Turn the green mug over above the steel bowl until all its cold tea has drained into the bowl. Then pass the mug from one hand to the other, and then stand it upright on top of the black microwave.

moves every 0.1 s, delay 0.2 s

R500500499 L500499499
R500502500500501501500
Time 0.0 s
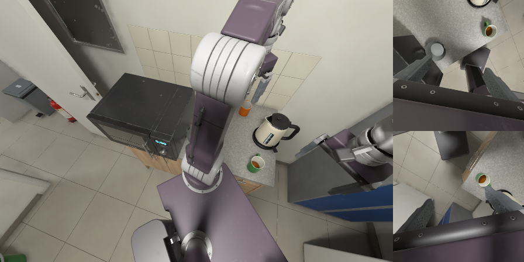C558 R588612281500600500455500589110e557540225 L543599353500600500545500411110e511537299

R501505501501503503500
R504511504503507507500
R506519508504511512500
R508525512505515515500
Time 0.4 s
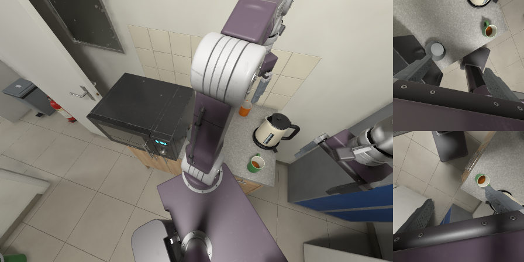C558 R588614282497600501458498591110e558541226 L543599353500600499545500411110e511537299

R509528513505518518500
R509529513506519519500
R509529513507520520500
R508528512507520520500
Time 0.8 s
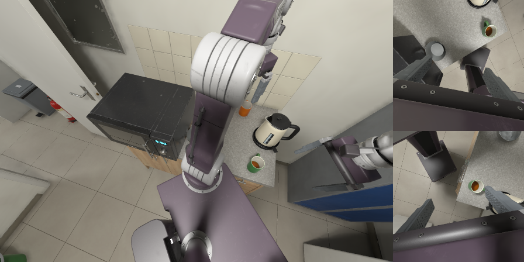C558 R591625287474596511482484597110e567545231 L543599353500600500545500411110e511537299

R507527511506520520500
R506526510506520520500
R506525510507520520500
R506524509507520520500
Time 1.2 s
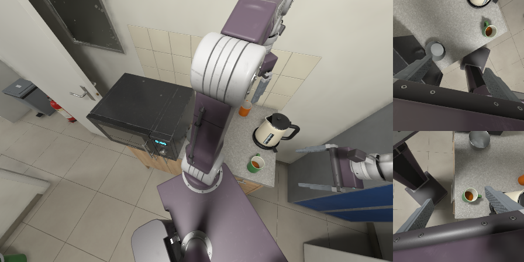C558 R594637293453583529517476596110e580553235 L543599353500600499545500411110e510537299

R505524509506519520500
R505523508506519521500
R504523508506520521500
R504522507506520520500
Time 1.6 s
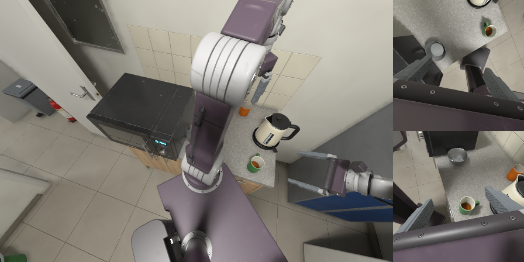C558 R597648298442564551550478584110e593563235 L543599353500600499545500411110e510537299

R503522505506520519500
R503520503505518517500
R502517503504515514500
R501512502503511510500
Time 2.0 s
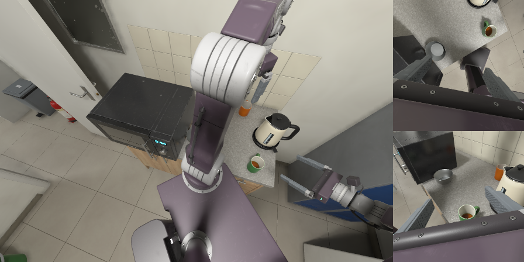C558 R599658301445541572577491564110e603576234 L543599353500600499545500411110e510537299

R500508500502507506500
R500504499501504503500
hold
hold
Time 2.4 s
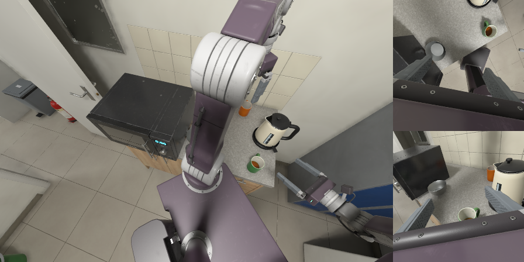C558 R600663301451531581586500552110e607585234 L543599353500600500545500411110e510537299

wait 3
R498498499
hold
R498499498
hold
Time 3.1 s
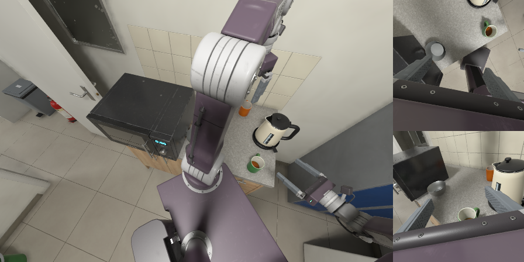C558 R600663302451531582586500551110e608585234 L543599353500600499545500411110e510537299

hold
L499500498
R499502499e500503500 L499502498e500503499
R499507499e500508500 L499507498e500508500
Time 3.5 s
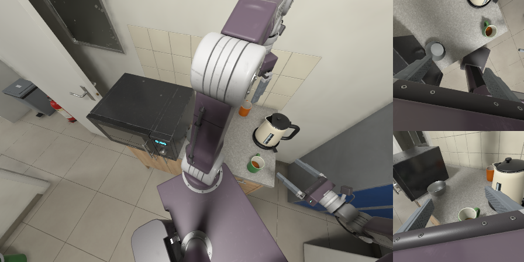C558 R600663301451531582586500551110e608585234 L543599353500600499545500411110e510537299

R499512499e500513500 L499513499e500514500
R499517499e500518500 L499517499e500518500
R499522499e500522500 L499522499e500520500
R499526499e501526501 L499526499e499521499
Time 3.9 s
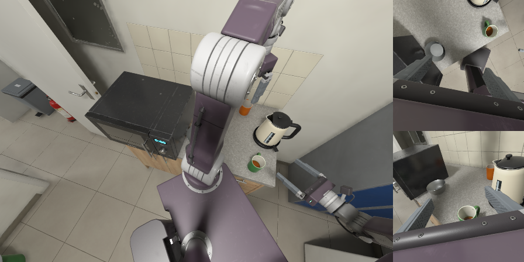C558 R600663301451531582586500551110e608584234 L543599353500600500545500411110e510536299

R500523499e501524500 L499524498e500521499
R500520499e500521500 L499520498e500521499
R499519499e500520500 L498518499e500521500
R499520499e500521500 L498519499e500521500
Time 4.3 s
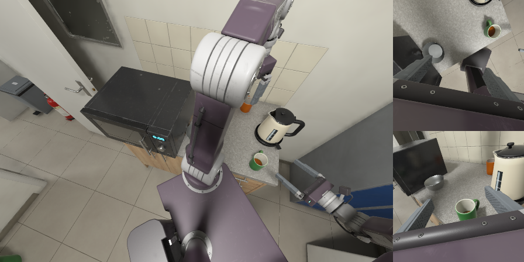C558 R600664301451531582586500551110e608585234 L543601353500600499545500411110e510536298

R499521499e500521500 L499521499e500521500
R499520499e500520500 L500520499e500521500
R499520499e500520500 L499520499e500521500
R499519499e500520500 L499519499e500521500
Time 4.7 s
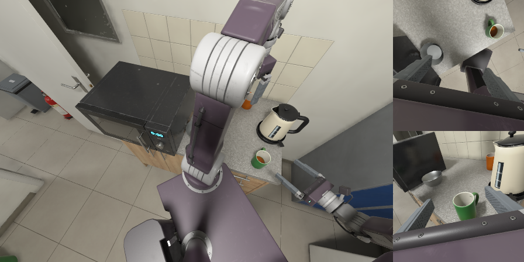C558 R600665301451531582586500551110e608585234 L543601353500600500545500411110e510536299

R499520499e500521500 L499520498e500521500
R499520499e500521500 L499520498e500521500
R499521499e500521500 L499520499e500521500
R500520499e500521500 L499520499e500521500
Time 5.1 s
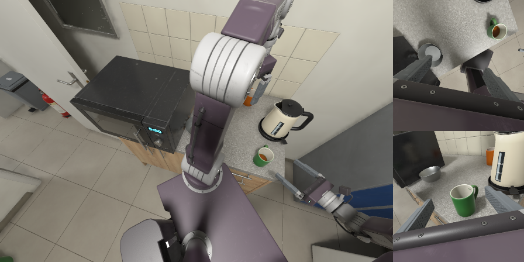C558 R600665301451531582586500551110e608585234 L543601353500600499545500411110e510536299

R500519499e500520500 L499520499e500521500
R499519499e500520500 L499519499e500521500
R499520499e500521500 L499520499e500521500
R499520499e500521500 L499520499e500521500
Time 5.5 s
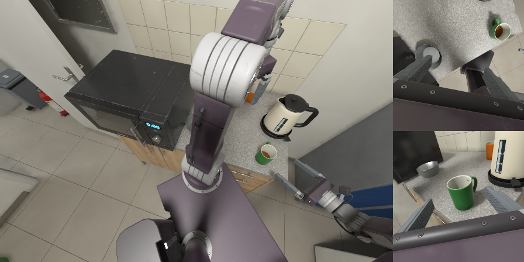C558 R600664301451531582586500551110e608585234 L543601353500600500545500411110e510536299

R499520499e500520500 L499520498e500521500
R499517499e499518500 L499517498e500521500
R499513499e498514499 L499512499e500520500
R499507499e499509499 L499507499e500513500
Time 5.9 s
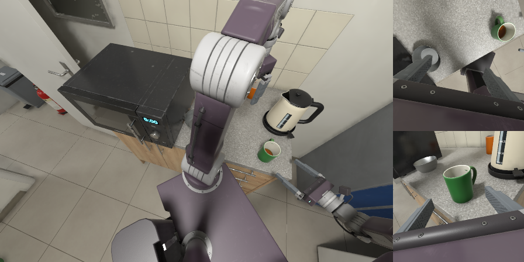C558 R600664301451531582586500551110e608585234 L543600353500600499545500411110e510536299

hold
hold
L499500499
hold
